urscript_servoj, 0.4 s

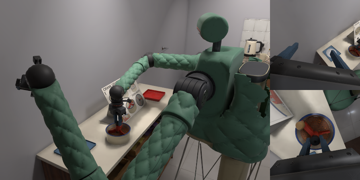R joints 86 9 -100 111 -98 82 -156, 542 206 115, 0 0 -100, -98 19 0, 31. L joints 2 59 49 118 -92 88 -33, 568 671 496, 80 -31 -51, -53 -78 -35, 110. Torso joints 721. Camera -222 1087 834, 53 -75 -39, -81 -58 0
servoj([1.4939, 0.1556, -1.7377, 1.9366, -1.7164, 1.4280, -2.7214]) # right
rq_move(184) # right
servoj([0.0382, 1.0343, 0.8533, 2.0527, -1.6001, 1.5294, -0.5723]) # left
rq_move(0) # left
set_torso([0.721])

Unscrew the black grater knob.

servoj([1.4521, 0.1618, -1.6969, 1.9350, -1.7370, 1.4724, -1.8642]) # right
rq_move(149) # right
servoj([0.0382, 1.0342, 0.8527, 2.0519, -1.6003, 1.5290, -0.5730]) # left
